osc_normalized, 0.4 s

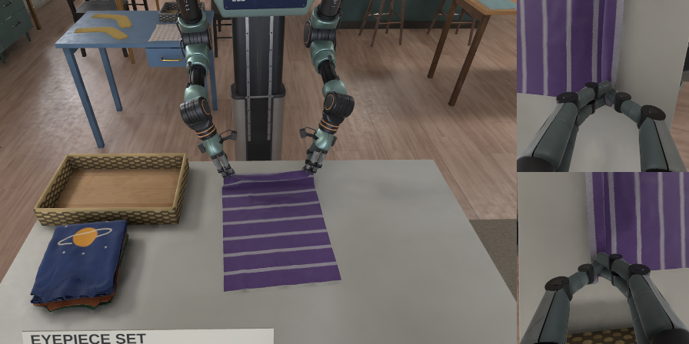R 267 -130 74, 16 37 -92, 98 0 18, 0, tips 0 -9 146, 12 -1 146, -12 2 147. L 271 135 73, 17 -34 -93, -98 0 -17, 0, tips 0 13 145, 12 4 145, -12 -1 147. Base. Camera 1181 -115 872, -75 7 -66, 9 100 0

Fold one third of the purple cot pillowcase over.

[0.108, -0.002, 0.118, 0.010, 0.096, 0.000, 1.00, 0.000, 0.000, 0.000, 0.000, 0.000, 0.000, 0.000, 0.000, 0.000, 0.110, 0.002, 0.119, -0.018, 0.104, -0.013, 1.00, 0.000, 0.000, 0.000, 0.000, 0.000, 0.000, 0.000, 0.000, 0.000, 0.000, 0.000, 0.000]
